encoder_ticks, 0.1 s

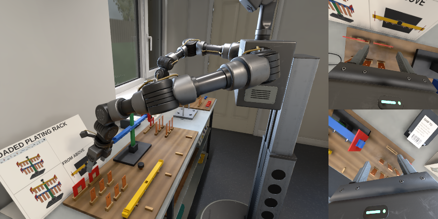R joints 96 18 -116 86 -48 -1 115, 625 -106 224, 24 23 -94, 70 -72 0, 76. L joints 77 38 -103 55 -45 -2 105, 694 422 118, 37 -3 -93, -8 -100 0, 78. Torso joints 850. Base. Camera 195 1021 654, 28 -89 -36, -95 -30 1
3144,2258,724,3030,1499,2039,3356,76,2920,2480,872,2677,1534,2024,3238,78,850,0,0,2048

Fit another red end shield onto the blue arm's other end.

3148,2274,723,3059,1470,1995,3479,76,2920,2481,872,2679,1535,2022,3239,78,851,0,0,2048
